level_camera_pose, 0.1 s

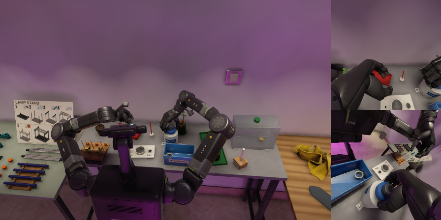R -13 955 962, 0 100 0, -95 0 -30, 54, tips 15 12 124, 21 81 126, 4 81 126, -12 82 122, -28 81 110. L -234 864 947, 49 87 12, 24 0 -97, 31, tips 15 -24 124, 23 -70 126, 6 -70 125, -10 -40 66, -21 -39 60. Base. Camera 1089, -3 64 77, 100 5 0
R497739490500600500405500470054t500500500i500500500m500500500r500500500l500500500 L441716487549587512524500403031t500500500i500500500m500500500r500500500l500500500 B500500500

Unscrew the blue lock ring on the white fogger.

R497739490500600500410500456049t500504500i500500499m500496500r500495500l500498499 Li500500499
